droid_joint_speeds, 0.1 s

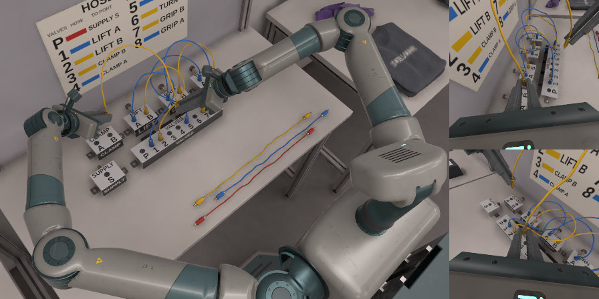R joints 101 31 -102 114 -119 51 56, 671 7 1040, 52 45 -73, 65 -76 0, 13. L joints 93 43 -95 71 -52 57 -51, 786 211 1037, 24 -67 -71, -93 -37 3, 13. Torso joints 698. Base. Camera 91 460 2038, 33 -39 -86, -66 -74 9

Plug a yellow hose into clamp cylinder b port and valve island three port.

[-0.38, -0.14, -0.10, -0.19, -0.48, -0.11, 0.15, 1.00, -0.33, -0.14, 0.04, -0.29, 0.06, -0.12, -0.35, 1.00, 0.020, 0.000, 0.000, 0.00]
